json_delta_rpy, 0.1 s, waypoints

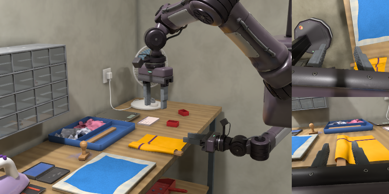R 428 -105 905, 100 -6 0, -6 -100 0, 47. L 460 187 1122, -1 0 -100, 94 -35 -1, 59. Base. Camera 75 1174 1405, 38 -89 -24, -92 -39 -1

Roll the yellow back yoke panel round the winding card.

{"right": {"position": {"x": 0.0, "y": 0.0, "z": -15.0}, "rotation": {"roll": 0.5, "pitch": 0.2, "yaw": 0.2}}, "left": {"position": {"x": -0.1, "y": -1.1, "z": 0.8}}, "base": {"forward": 0.8, "left": -0.5, "turn_left": 0.0}}
